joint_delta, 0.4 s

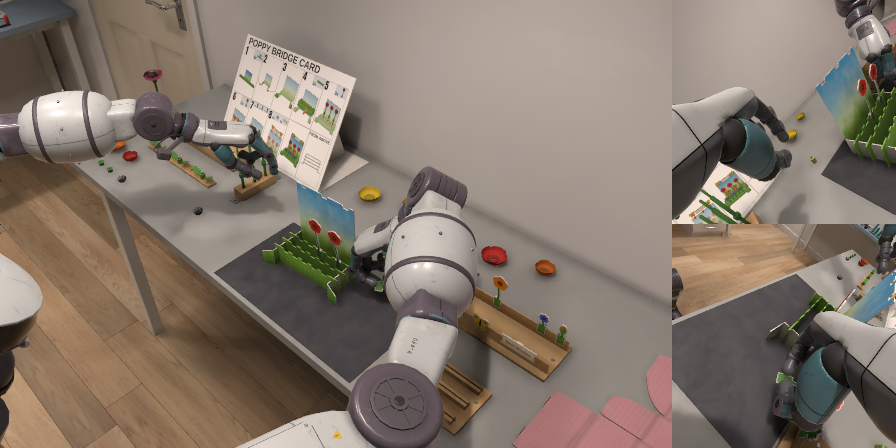R joints 119 7 -79 57 109 -90 -71, 809 130 41, -1 -13 -99, -54 83 -11, 1, tips 24 42 133, 27 71 135, 9 55 80. L joints 72 93 -36 111 96 -30 -4, 720 492 147, 35 -14 -93, -86 33 -38, 0, tips 24 -59 149, 30 -96 155, 8 -54 93. Torso joints 289. Base. Camera 322 -577 922, 37 67 -64, 85 -52 -4

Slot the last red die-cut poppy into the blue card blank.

R522497513499508478515499t501505498i501496499m500500500 L500499500500500500500500t500500500i500500500m500500500 B500500500
